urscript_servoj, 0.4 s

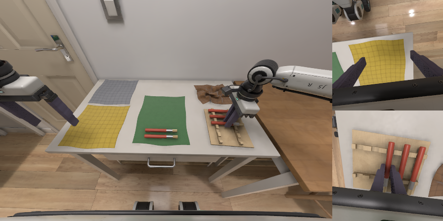R joints 97 56 -104 103 -88 81 -39, 457 -289 829, 0 0 -100, 100 -8 0, 16. L joints -17 116 17 112 113 -80 28, 380 394 942, 0 0 -100, 0 100 0, 128. Torso joints 292. Base. Head 0 48. Camera 149 0 1259, 67 0 -74, 0 -100 0
servoj([1.6950, 0.9814, -1.8213, 1.7976, -1.5371, 1.4149, -0.6873]) # right
rq_move(224) # right
servoj([-0.2906, 2.0280, 0.2995, 1.9592, 1.9718, -1.3911, 0.4870]) # left
rq_move(0) # left
set_torso([0.292])
set_base([0.000, 0.000, 0.0000])
set_head([0.0024, 0.8391])

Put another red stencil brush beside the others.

servoj([1.7027, 0.9829, -1.8164, 1.7993, -1.5309, 1.4251, -0.6875]) # right
rq_move(236) # right
set_base([0.000, 0.000, -0.0002])
